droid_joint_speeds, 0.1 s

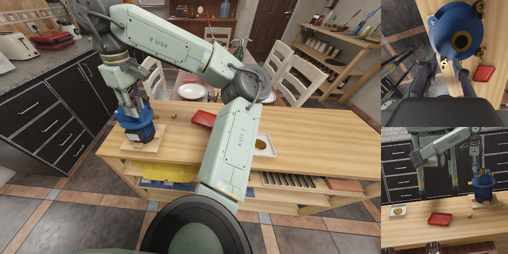R joints 24 109 -60 105 -61 112 -162, 561 220 219, 0 0 -100, 96 -27 0, 36. Torso joints 600. Base. Head 5 47. Camera 235 7 489, 68 6 -73, 9 -100 0

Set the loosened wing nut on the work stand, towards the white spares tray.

[0.00, 0.00, 0.00, 0.00, -0.01, -0.01, 0.01, 1.00, 0.000, 0.000, 0.000, 0.00, 0.00, 0.00]
